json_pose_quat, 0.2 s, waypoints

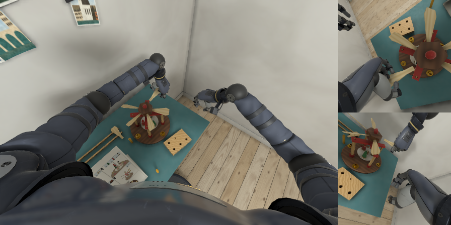R 520 -101 263, 5 -3 -100, 58 81 1, 30, tips 15 25 124, 24 69 125, 7 70 126, -9 40 65, -21 39 60. L 601 164 238, 24 52 -82, 28 78 57, 14, tips 17 -25 107, 17 -66 108, 6 -43 70, -10 -41 62, -22 -39 57. Base. Camera 119 10 817, 52 8 -85, 15 -99 0
{"right": {"position": [0.520, -0.101, 0.263], "rotation": [0.029, 0.306, 0.952, -0.004], "gripper": 0.030, "thumb": [0.015, 0.025, 0.124], "index": [0.024, 0.069, 0.125], "middle": [0.007, 0.070, 0.126], "ring": [-0.009, 0.040, 0.065], "little": [-0.021, 0.039, 0.060]}, "left": {"position": [0.601, 0.164, 0.238], "rotation": [0.073, 0.170, 0.940, 0.288], "gripper": 0.014, "thumb": [0.017, -0.025, 0.107], "index": [0.017, -0.066, 0.108], "middle": [0.006, -0.043, 0.070], "ring": [-0.010, -0.041, 0.062], "little": [-0.022, -0.039, 0.057]}, "base": [0.000, 0.000, 0.000]}

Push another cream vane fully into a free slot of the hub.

{"right": {"position": [0.520, -0.100, 0.263], "thumb": [0.015, 0.024, 0.125]}, "left": {"position": [0.593, 0.150, 0.231], "rotation": [0.081, 0.195, 0.931, 0.299], "gripper": 0.012, "thumb": [0.017, -0.027, 0.106], "index": [0.017, -0.063, 0.107], "little": [-0.021, -0.039, 0.057]}}
